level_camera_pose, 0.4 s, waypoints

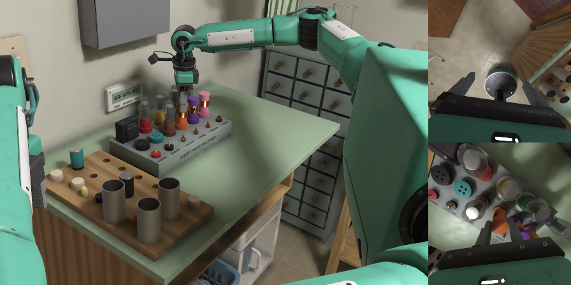R -64 545 1208, 0 100 0, -15 0 99, 36. L -250 407 461, 0 100 0, 14 0 99, 110. Base. Camera 1572, 3 49 87, 100 -6 0
R484636552500600500485500599036 L438602365500600500514500599110 B500500500

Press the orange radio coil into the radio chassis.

R484640552500600500485500599000
